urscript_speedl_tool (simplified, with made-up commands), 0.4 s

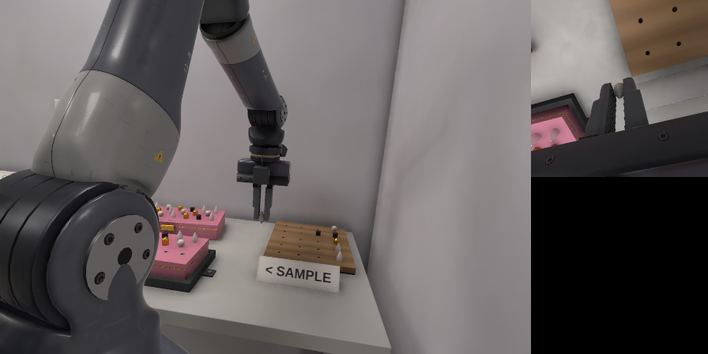R 5 209 636, 1 100 1, 99 -1 -17, 11. Base. Camera 1174, 1 19 98, 100 -6 0

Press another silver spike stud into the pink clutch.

speedl(in_tool([-0.084, -0.222, -0.001, 0.00, 0.00, 0.00]), a=5)
rq_move(255)
set_base([0.000, 0.000, 0.000])
